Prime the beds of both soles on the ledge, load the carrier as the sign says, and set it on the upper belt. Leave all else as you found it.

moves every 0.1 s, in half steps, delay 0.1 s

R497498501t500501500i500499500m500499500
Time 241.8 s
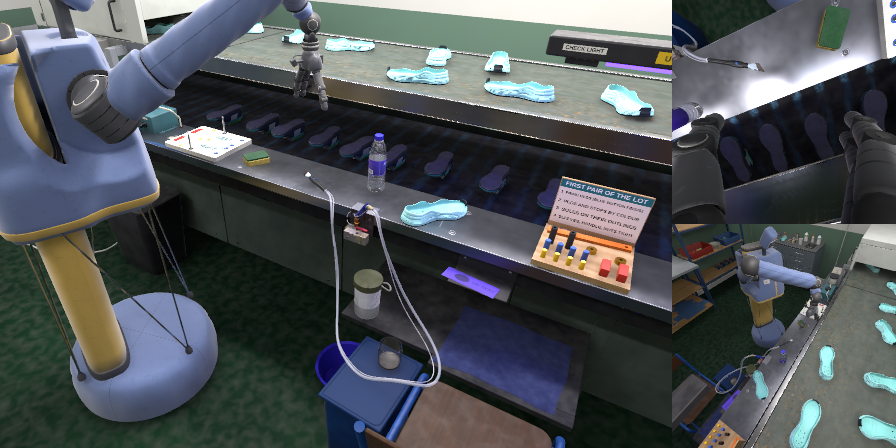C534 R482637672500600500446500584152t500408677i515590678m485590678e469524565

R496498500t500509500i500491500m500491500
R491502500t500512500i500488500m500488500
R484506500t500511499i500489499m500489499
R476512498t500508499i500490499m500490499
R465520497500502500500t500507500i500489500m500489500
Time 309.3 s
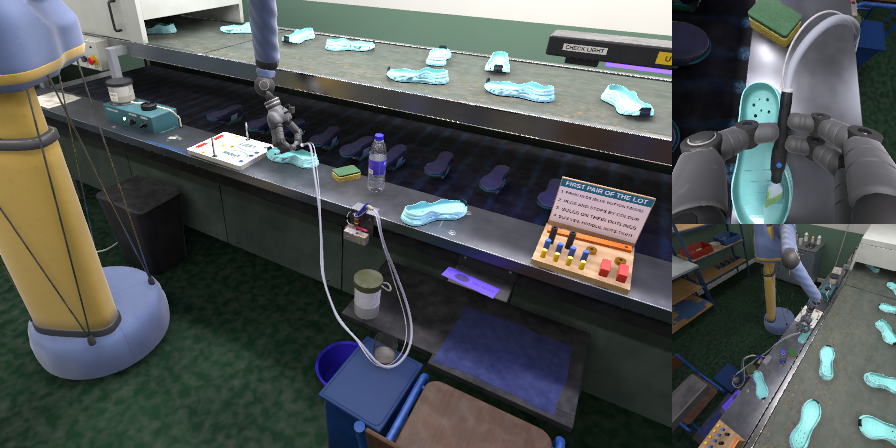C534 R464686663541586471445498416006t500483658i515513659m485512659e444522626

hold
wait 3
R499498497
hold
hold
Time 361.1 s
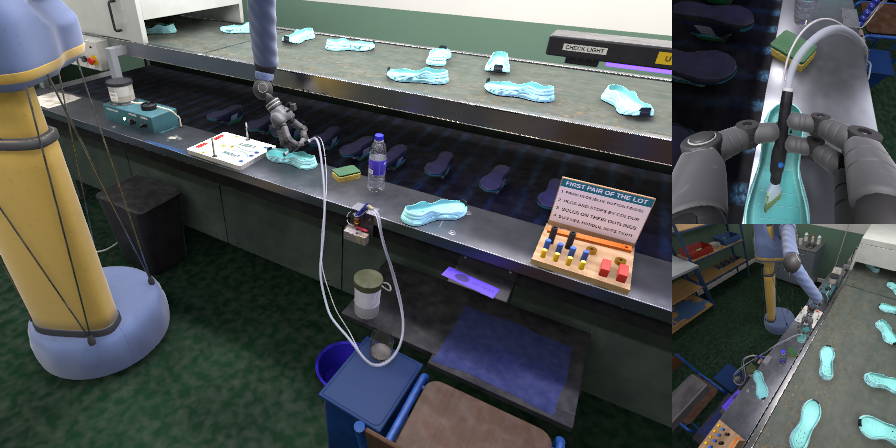C534 R471684667557577471451503413006t500484658i515512659m485511659e443528629

hold
R492496502
R496494500
R498490499
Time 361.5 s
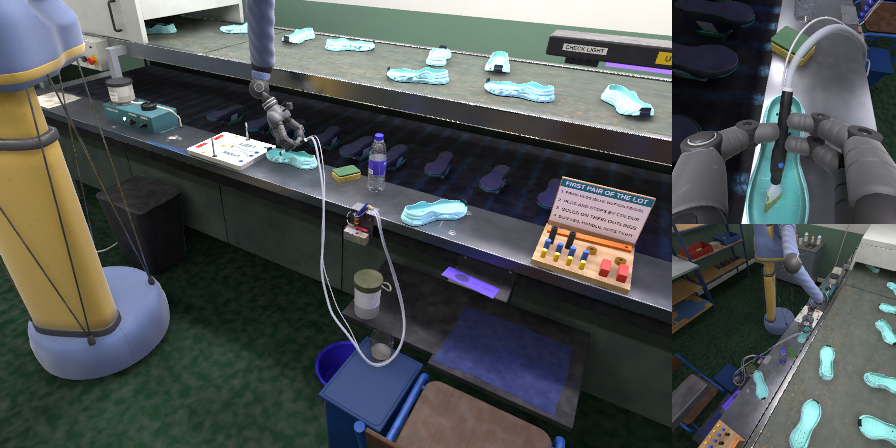C534 R468683668557577471451503413006t500484658i515512659m485511659e443530630

R508490493
R525492484
R547494473
R562494465
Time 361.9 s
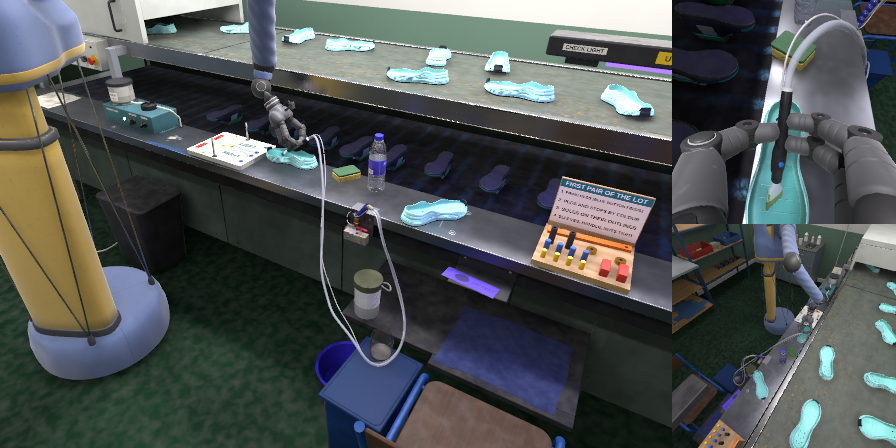C534 R472682667557577470451503413006t500484658i515512659m485512659e443529629

R554494468
R535494478
R517500489
R501506498
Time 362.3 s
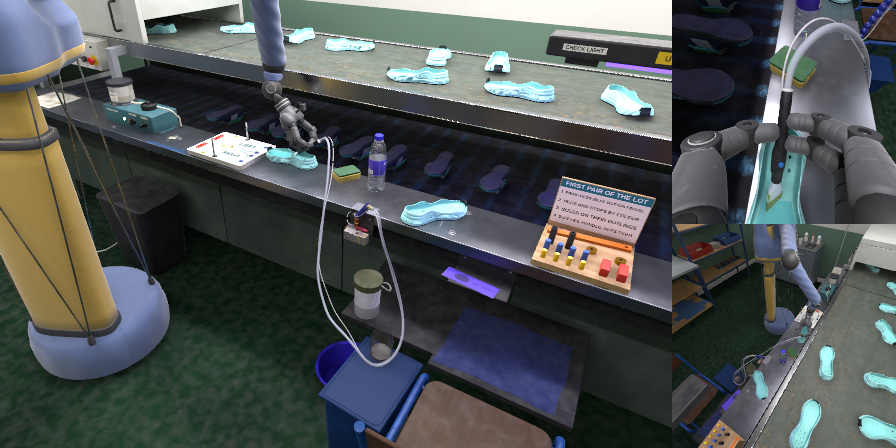C534 R482682661557577470451502413006t500484658i515512659m485512659e443524626

R486506504
R476502510
R464502517
R455502524
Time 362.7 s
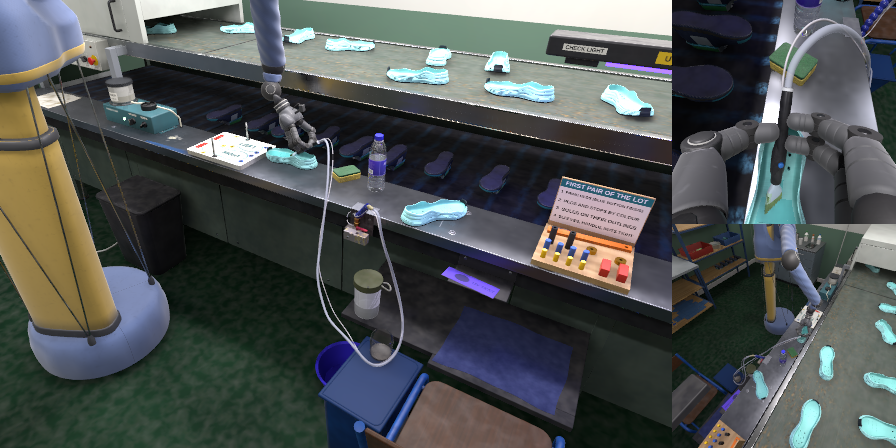C534 R480683662557577471451503413006t500484658i515512659m485511659e443525627

R453500524
R454500523
R458500518
R467498514
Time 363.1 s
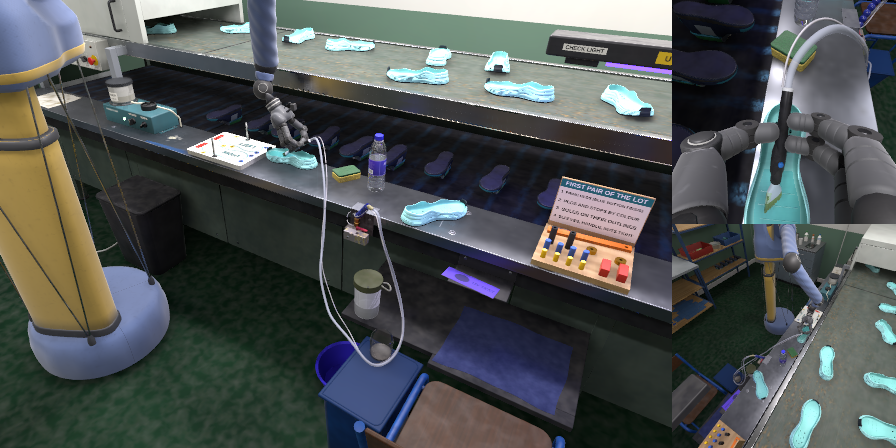C534 R471684667557577471451503413006t500484658i515512659m485511659e443528629

R481496506
hold
R495494502
R497490501
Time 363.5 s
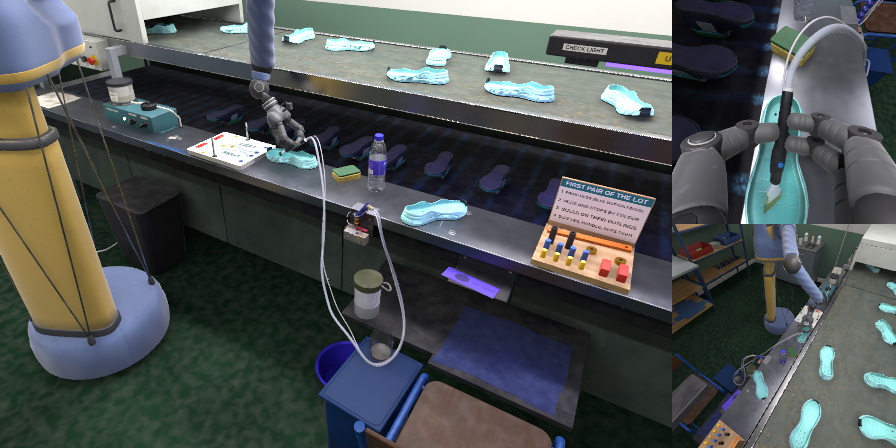C534 R468683668557577471451503413006t500484658i515512659m485511659e443530630

R510490494
R526492487
R547492473
R560492464
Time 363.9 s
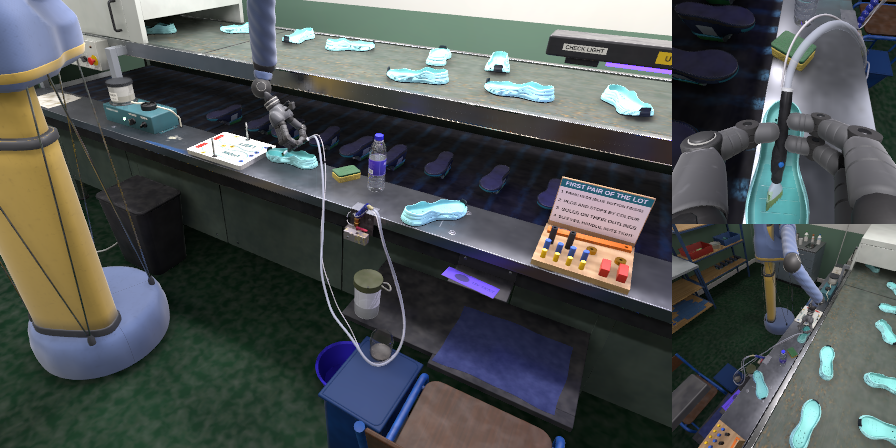C534 R472682667557577470451503413006t500484658i515512659m485512659e443529629

R554494468
R535496478
R517500489
R502506496
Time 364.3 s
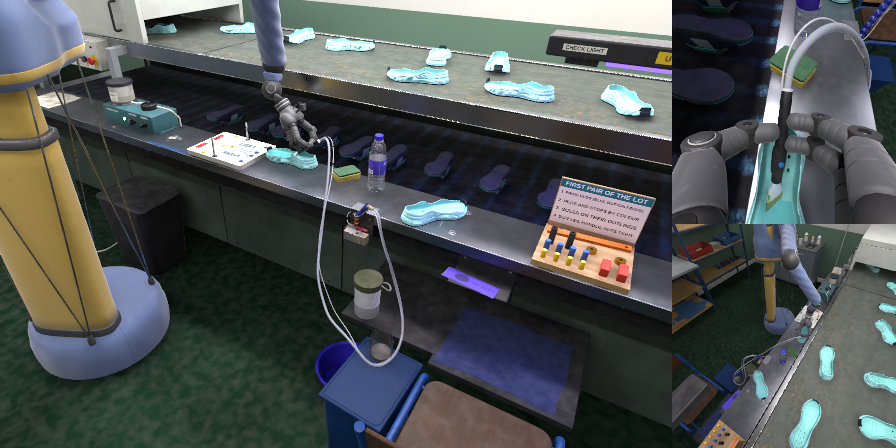C534 R482682661557577470451502413006t500484658i515512659m485512659e443524626

R486506504
R476502510
R464502517
R456502522
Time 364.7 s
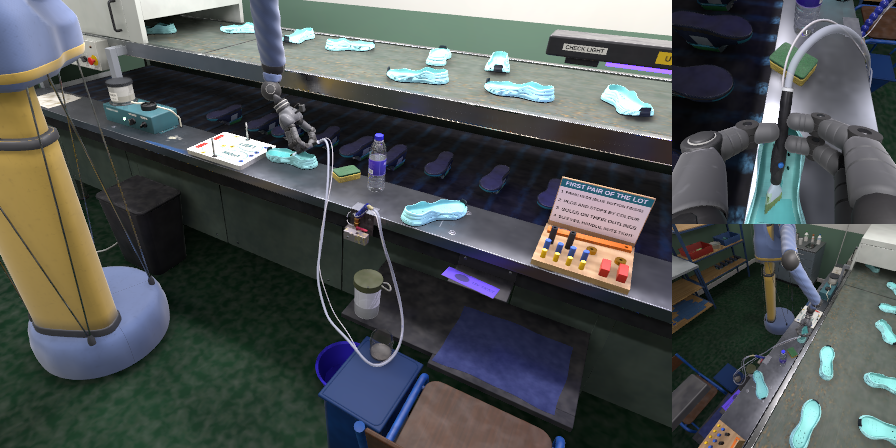C534 R480683662557577471451503413006t500484658i515512659m485512659e443525627

R453500524
R453500524
R457500520
R467498514
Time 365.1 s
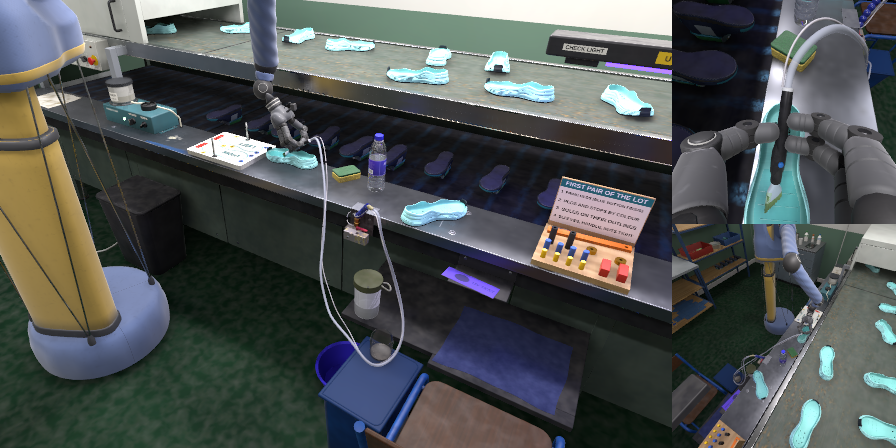C534 R471684667557577471451503413006t500484658i515512659m485511659e443528629

R481498506
R490498501m500489496
R496494500
R496490500
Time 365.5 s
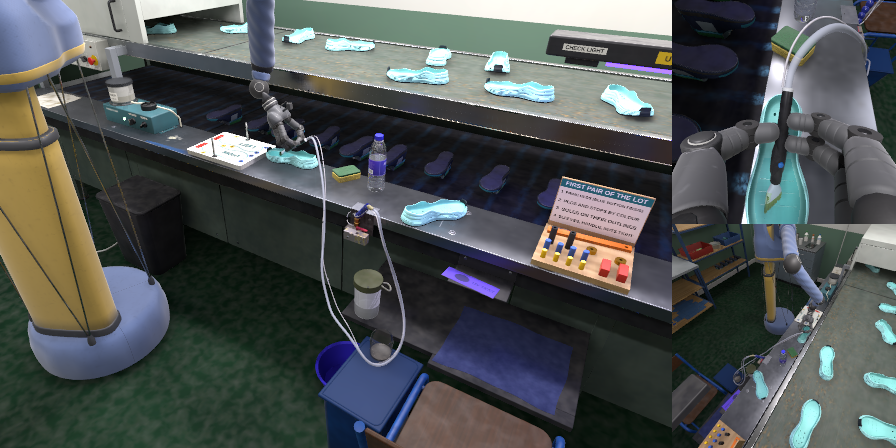C534 R468683668557577471451503413006t500484658i515512659m485512659e443530630

R496490498
hold
hold
hold
R498486499
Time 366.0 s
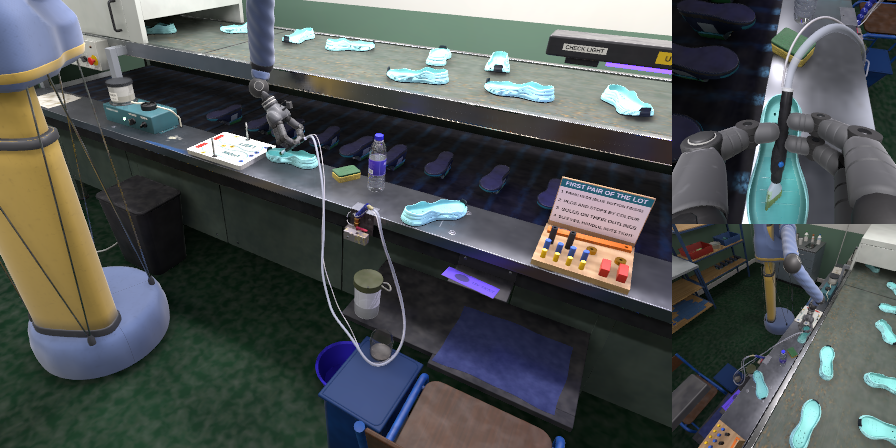C534 R468682668557577471451503413006t500484658i515512659m485512660e443530630

R497476496
R492464482506498501500
R486462467516498504500
R478480447523498508500
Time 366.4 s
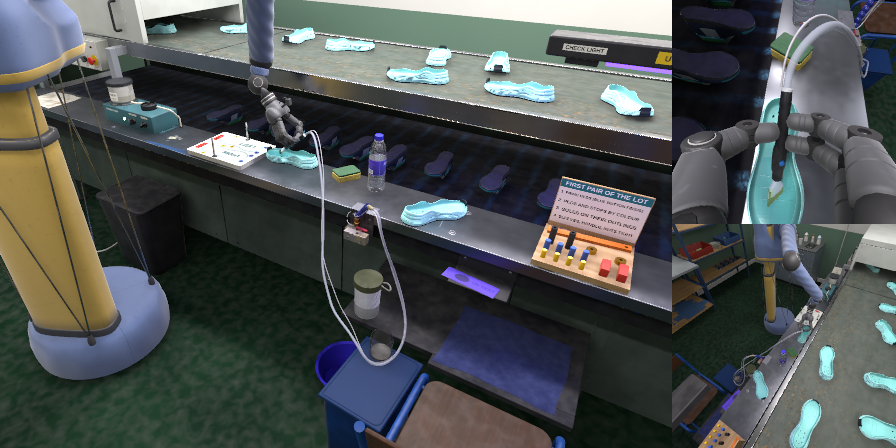C534 R467678666557578473452505413006t500484658i515512659m485512660e443526628

R476504439528498511500m500488494
R478512445528500511500e499430456
R483510456522500510500
R487506473517498507500
